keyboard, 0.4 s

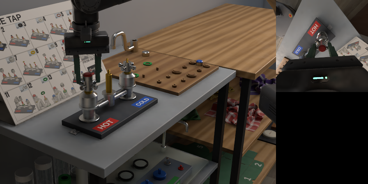R -127 408 1028, 0 100 0, -98 0 -21, 40. Base. Camera 546, 1 40 92, 100 -1 0

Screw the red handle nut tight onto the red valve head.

> r7 w1 x9
